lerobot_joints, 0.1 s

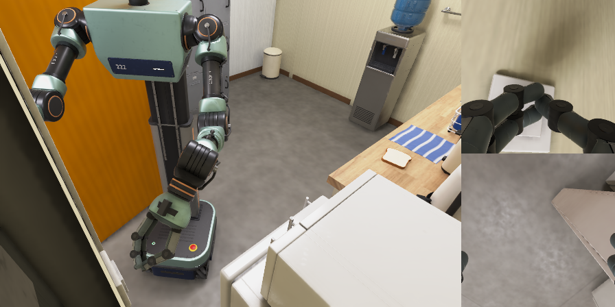R joints 57 0 59 0 -116 -90, 657 -238 1162, 0 0 -100, 0 100 0, 126, tips 0 -75 146, 12 74 147, -12 74 147. L joints 42 8 75 32 -68 -113, 772 213 1194, 72 -36 -59, 40 91 -7, 0, tips 0 6 145, 12 -3 146, -12 -3 146. Torso joints 887. Camera 1062 412 1735, -77 -7 -63, -11 99 2
{"right_j1.pos": 57.2, "right_j2.pos": 0.0, "right_j3.pos": 58.8, "right_j4.pos": -0.1, "right_j5.pos": -115.9, "right_j6.pos": -90.0, "right_grip.pos": 100, "right_thumb_x.pos": 0.0, "right_thumb_y.pos": -74.9, "right_thumb_z.pos": 145.6, "right_index_x.pos": 11.5, "right_index_y.pos": 73.6, "right_index_z.pos": 146.7, "right_middle_x.pos": -11.5, "right_middle_y.pos": 73.6, "right_middle_z.pos": 146.7, "left_j1.pos": 41.7, "left_j2.pos": 8.0, "left_j3.pos": 75.0, "left_j4.pos": 31.5, "left_j5.pos": -68.2, "left_j6.pos": -112.8, "left_grip.pos": 0, "left_thumb_x.pos": 0.0, "left_thumb_y.pos": 5.8, "left_thumb_z.pos": 144.6, "left_index_x.pos": 11.5, "left_index_y.pos": -2.8, "left_index_z.pos": 146.0, "left_middle_x.pos": -11.5, "left_middle_y.pos": -2.7, "left_middle_z.pos": 145.9, "t1.pos": 886.6}

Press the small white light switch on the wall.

{"right_j1.pos": 57.2, "right_j2.pos": 0.0, "right_j3.pos": 58.8, "right_j4.pos": -0.1, "right_j5.pos": -115.9, "right_j6.pos": -90.0, "right_grip.pos": 100, "right_thumb_x.pos": 0.0, "right_thumb_y.pos": -74.9, "right_thumb_z.pos": 145.6, "right_index_x.pos": 11.5, "right_index_y.pos": 73.6, "right_index_z.pos": 146.8, "right_middle_x.pos": -11.5, "right_middle_y.pos": 73.6, "right_middle_z.pos": 146.8, "left_j1.pos": 41.7, "left_j2.pos": 8.1, "left_j3.pos": 74.7, "left_j4.pos": 31.7, "left_j5.pos": -68.0, "left_j6.pos": -112.9, "left_grip.pos": 0, "left_thumb_x.pos": 0.0, "left_thumb_y.pos": 5.3, "left_thumb_z.pos": 144.4, "left_index_x.pos": 11.5, "left_index_y.pos": -2.0, "left_index_z.pos": 146.1, "left_middle_x.pos": -11.5, "left_middle_y.pos": -2.0, "left_middle_z.pos": 146.0, "t1.pos": 886.6}
